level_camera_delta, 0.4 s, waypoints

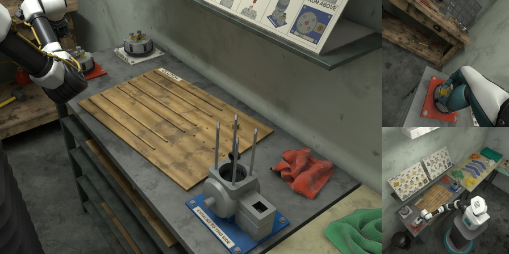R -481 625 1269, 0 100 0, -40 0 92, 5, tips 15 33 123, 16 61 124, 7 45 62, -10 43 56, -22 42 51. Base. Camera 759, 0 61 79, 100 0 0

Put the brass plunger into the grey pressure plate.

R523499531500487500495t501510497i501492497m500500500r499500500l500500500
